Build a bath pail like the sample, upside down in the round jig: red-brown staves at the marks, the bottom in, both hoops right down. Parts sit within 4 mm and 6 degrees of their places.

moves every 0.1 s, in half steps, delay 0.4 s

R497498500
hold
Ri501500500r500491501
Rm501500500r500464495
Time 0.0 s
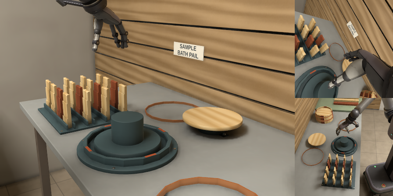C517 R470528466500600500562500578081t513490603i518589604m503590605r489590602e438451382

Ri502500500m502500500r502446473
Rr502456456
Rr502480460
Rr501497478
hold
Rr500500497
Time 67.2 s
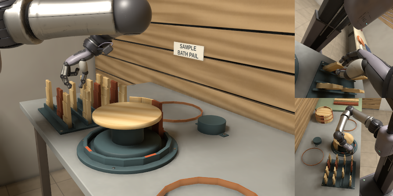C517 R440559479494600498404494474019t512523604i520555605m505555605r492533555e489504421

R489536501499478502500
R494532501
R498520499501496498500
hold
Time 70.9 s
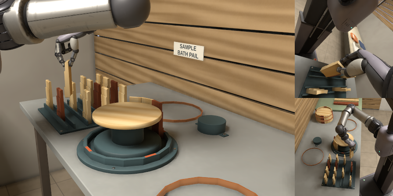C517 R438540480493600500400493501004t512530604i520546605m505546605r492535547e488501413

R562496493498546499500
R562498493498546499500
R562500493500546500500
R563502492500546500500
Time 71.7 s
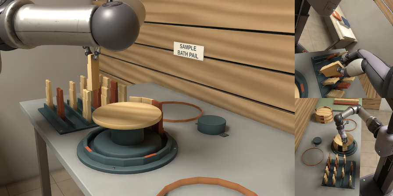C517 R460537477494600504417492555004t512530604i520546605m505546605r492535547e482511393

R549536496500546500500
R542544495501546498500
R534550496501546498500
R525554497500546500500
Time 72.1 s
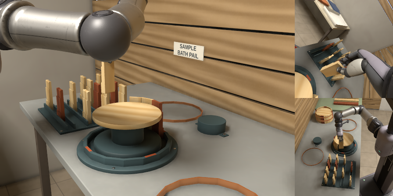C517 R471540476495600505436493576004t512530604i520546605m505546605r492535547e478514387

R517560498500548500500
R510562500500546500500
R504560501498534499500
R500552500498520499500
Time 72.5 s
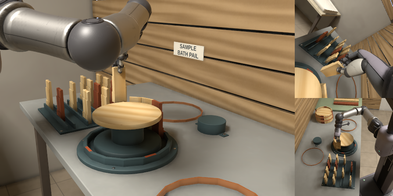C517 R478548475497600507460493591004t512530604i520546605m505546605r492535547e474517381

R499536502
R499520502501504498500
hold
hold
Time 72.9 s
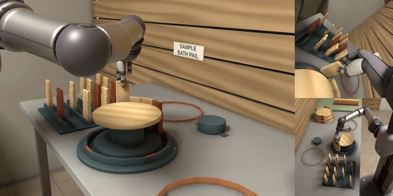C517 R479559475498600506481493598004t512530604i520546605m505546605r492535547e471518378

Rt500512496m500495498r500501500
hold
hold
R493498499497492500500
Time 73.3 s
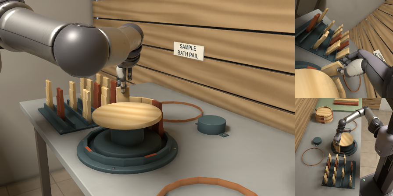C517 R479562475499600507482493598004t512530604i520546605m505546605r492535547e470518377

R488498496494486501500
R492500488494488501500
R498502480
R503502480
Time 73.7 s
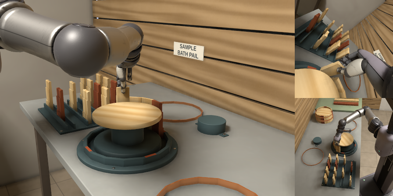C517 R479562475499600507481493598003t512530604i520546605m505546606r492536547e470518377

R504502485500502500500
R503502493
R503502497498504499500
hold
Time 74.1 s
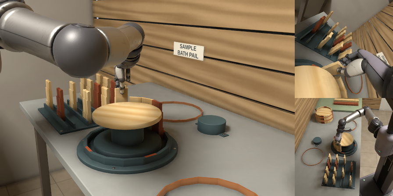C517 R478562472498600504476495597003t512530604i520546605m505546606r492536547e469518376

hold
hold
R497504503498502499500
R499508504498506499500
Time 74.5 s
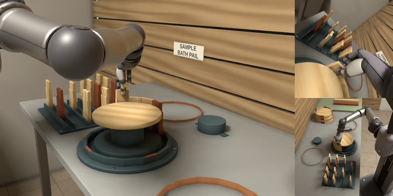C517 R479562470499600504478496597003t512530604i520546605m505546606r492536547e468519375

R499512504
R500514503
R501512498503504500500t502512496i498494497m500494497
R503508497506506499500
R503504497
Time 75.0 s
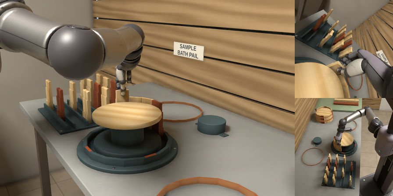C517 R479563471499600503480497598003t512530604i520546605m505546606r492536547e468518375

hold
R499500502502500501500
hold
hold
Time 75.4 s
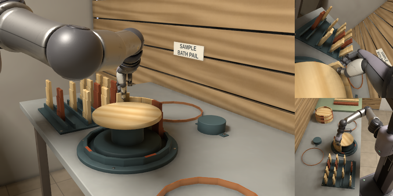C517 R480565470499600505483495598003t512530604i519546605m506546606r492536547e467519374

R499504502500500497500t501509497i500496499m499496498
R497510500t500503499i500499499m500498499
R497510500500500497500t500499500i500501500m500501500
Rt500498500i499502500m500502500
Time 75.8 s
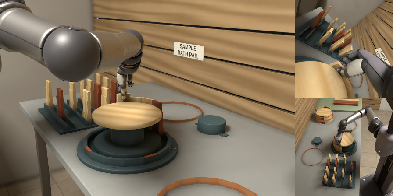C517 R480566470499600506483494598003t512530604i519546605m506546606r492536547e467519374

R499502502t500497500i500503500m500503500
R499498502500498500500t500495500i500504500m500504500
R499482502500494500500t500492500i500506500m500508499r500499504
R496464502500486500500t501492500i500506500m499506499r500497505
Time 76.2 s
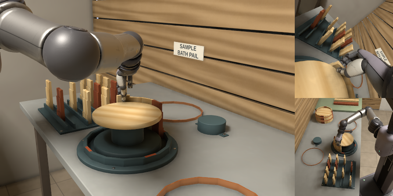C517 R480567470500600506483494598006t512529605i520547605m506547606r492536547e467519374

R488456506500474500500t501497500r500498506
R477460512500464500500t500501500r500499505
R465474518500458500500t500502500
R457488522500454500500r500500502
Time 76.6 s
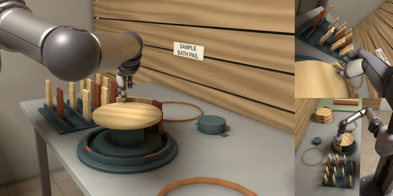C517 R480566470500600506481494598017t512523604i519552605m506553605r492536549e467519374

R451496522500454500500
R451498522500454500500r500500501
R451498522499454502500
R451500522499454502500
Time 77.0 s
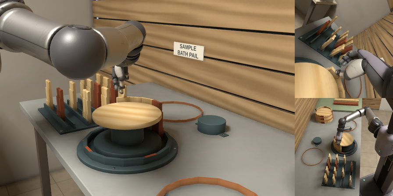C517 R476559472499600506461494592020t513523604i520555605m505556605r492534554e471518378

R450500524499456502500
R448500523500456500500
R448498523502454501500
R450498521502454501500
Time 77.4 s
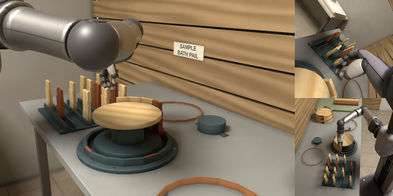C517 R467559476497600505436494577020t513523604i520555605m505556605r492534555e477515385

R451498522500454500500
R451500522500454500500
R450500524499454502500
R448500523499456502500
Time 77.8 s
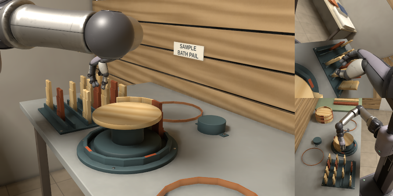C517 R458559479495600505418494556020t513523604i520555605m505556605r492534555e483511395

R448500523500456500500
R450500521500456500500
R450498521500454500500
R450498524500454500500
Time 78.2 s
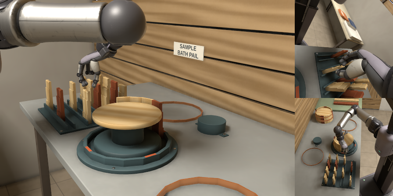C517 R450559483494600503405493531020t513523604i520555605m505556605r492534555e487506407

R450498524500454500500
R448500523500454500500
R450500521500454500500
R450500521500456500500
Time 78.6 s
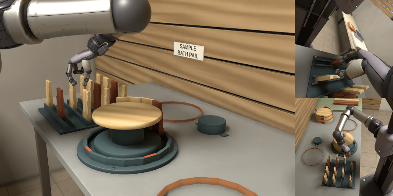C517 R441559487493600501400493504020t513523604i520555605m505556605r492534555e489502422

R450502521500456500500
R453508521500456500500e480504579
R463522517500458500500
R476536511500466500500
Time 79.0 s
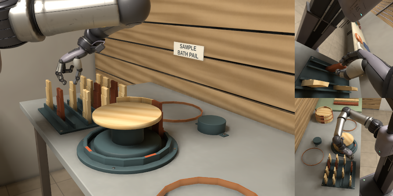C517 R433559491493600499403493476020t513523604i520555605m505556605r492534555e487499437

R488538506500478500500
R494532501
R497520497
hold
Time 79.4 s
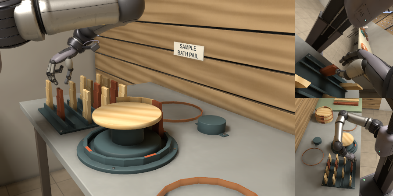C517 R426562494494600497413493452020t513523604i520555605m505556605r492534555e484501450

R498502499
hold
hold
R497504500t500504500i500496500m500496500
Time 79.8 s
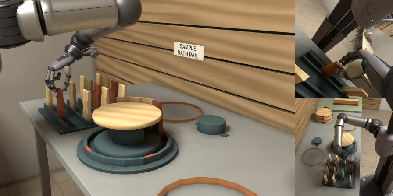C517 R425567494494600496416493446020t513523604i520555605m505556605r492534555e483502453

R497508500
Rt500504500m500496500
Rt500504500i500496500m500495500
Rt500504500i500496500
Rt500504500i500496500m500495500
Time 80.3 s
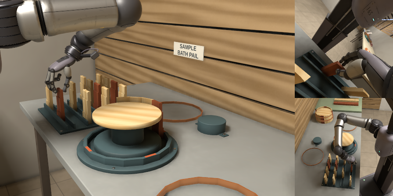C517 R425568494494600496416493446015t513525604i520553605m505553605r492534555e483503453

Rt500504500i500496500m500495500
Rt500499500i500496500m500497500
Rt500504499i500499500m500499499
Rt501509497i499498499m500498498r500500498
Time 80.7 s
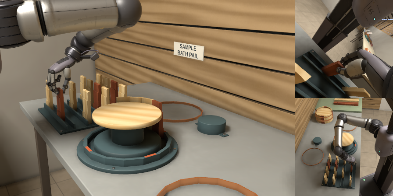C517 R425568494494600496416493446007t513529604i520549605m505548605r492534555e483503453

Rt501513495i499497498m499497497
Rt501511496m499496498r500500497
Rt501511497i499494498m499494498
Rt501510497r500500498
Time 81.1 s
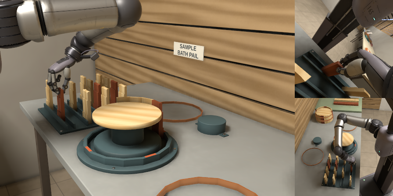C517 R425568494494600496416493446005t513529605i520547606m506547605r492534555e483503453

Rr500500498
R497496500r500500498
R497486500
R497472500r500500498
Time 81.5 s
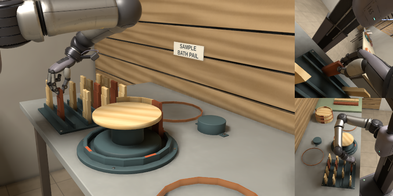C517 R425568494494600496416493446004t513531604i520547605m505547605r492534552e483503453

R498450499500508500500
R498432499500518500500
R503420497500530500500r500501498
R508418493500540500500
R516420490500546500500
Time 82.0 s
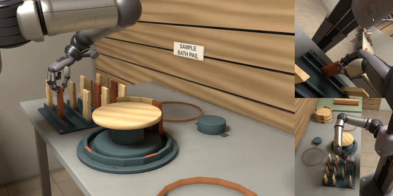C517 R425566494494600497416493446004t513531604i520547605m505547605r492534550e483501452

R525424484500548500500
R535432479499548502500r500501499
R545440472499548502500
R555454467497548500500
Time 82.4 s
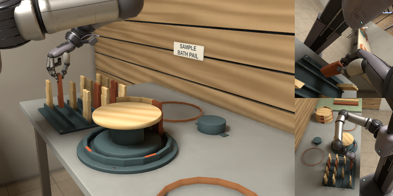C517 R426552494494600498407493463004t513531604i520547605m505547605r492535548e485495442

R560464463498546499500
R566476463498546499500
R567486461500546500500
R570494461500548500500
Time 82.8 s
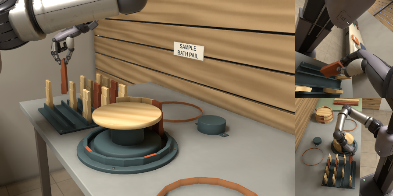C517 R433540490493600500401493492004t513531604i520547605m505547605r492536547e488494425

R571498459500548500500
R570506461500548500500
R568514460498548499500
R563526463498546499500e466552424
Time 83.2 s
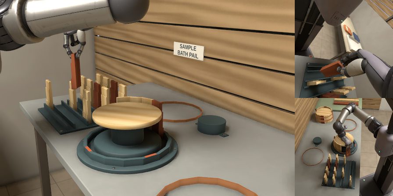C517 R445537483493600501402493520004t513531604i520547605m505547605r492536546e487501407

R559536465498546499500
R551550472498546499500
R542562477498548499500t500510497
R528572484500548500500
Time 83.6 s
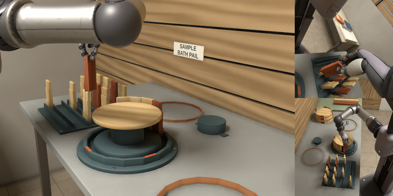C517 R457538476493600504413492548004t513531604i520547605m505547605r492536546e482512393

R517576491501546498500
R508572496501534498500
R501562498500522500500
R500542500
